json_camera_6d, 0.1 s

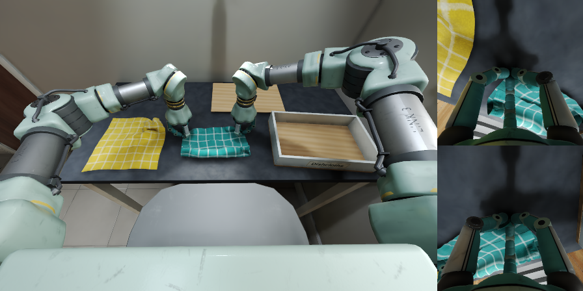R 96 -58 665, 3 61 79, 50 68 -54, 8, tips 0 -13 145, 9 5 145, -11 6 145. L -150 -48 658, -3 61 79, 38 -72 57, 5, tips 0 11 144, 9 -5 145, -9 -5 144. Base. Camera 1281, 0 -58 -81
{"right": {"position": [0.096, -0.058, 0.665], "rotation": [0.868, -0.410, 0.280, 0.496, 0.679, -0.542], "gripper": 0.008, "thumb": [0.000, -0.013, 0.145], "index": [0.009, 0.005, 0.145], "middle": [-0.011, 0.006, 0.145]}, "left": {"position": [-0.150, -0.048, 0.658], "rotation": [-0.923, -0.323, 0.210, 0.384, -0.724, 0.573], "gripper": 0.005, "thumb": [0.000, 0.011, 0.144], "index": [0.009, -0.005, 0.145], "middle": [-0.009, -0.005, 0.144]}, "base": [0.000, 0.000, 0.000]}

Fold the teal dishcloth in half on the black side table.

{"right": {"position": [0.096, -0.058, 0.665], "rotation": [0.868, -0.410, 0.281, 0.496, 0.679, -0.542], "gripper": 0.007, "thumb": [0.000, -0.012, 0.145], "index": [0.007, 0.004, 0.144], "middle": [-0.008, 0.005, 0.144]}, "left": {"position": [-0.150, -0.049, 0.658], "rotation": [-0.923, -0.323, 0.210, 0.383, -0.723, 0.574], "gripper": 0.004, "thumb": [0.000, 0.010, 0.145], "index": [0.007, -0.004, 0.144], "middle": [-0.007, -0.004, 0.144]}, "base": [0.000, 0.000, 0.000]}
